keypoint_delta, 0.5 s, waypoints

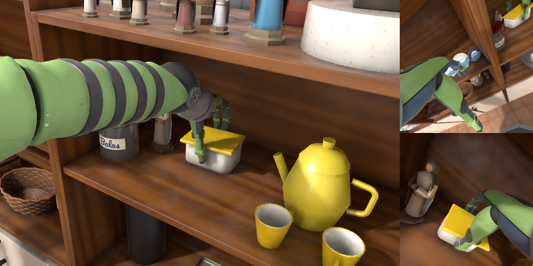R 43 356 650, 18 94 28, 42 -33 85, 80, tips 15 -2 147, 23 92 144, 6 94 143. L -439 285 588, 0 100 0, -52 0 -86, 118, tips 15 27 141, 23 -110 144, 6 -110 144. Camera 408, 3 46 89, 100 -6 0

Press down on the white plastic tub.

R500497507506498512506500493t500505500i500496500m500497500 L500500500500500500500500500
